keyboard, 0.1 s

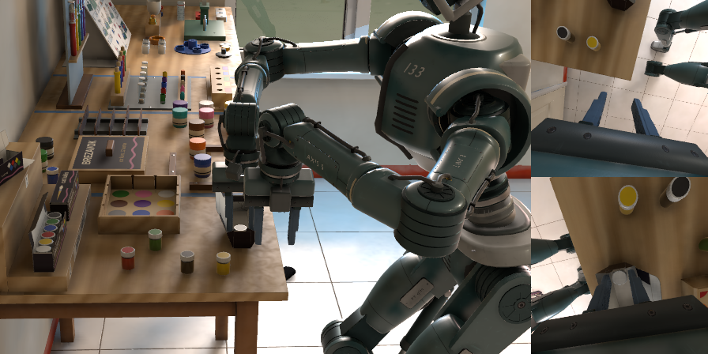R -19 738 1463, 1 99 -11, -100 0 -8, 31. L 41 656 1263, -2 99 13, 100 1 7, 44. Base. Camera 780, 2 40 92, 100 -4 0

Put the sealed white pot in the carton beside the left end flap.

R> r3 z9
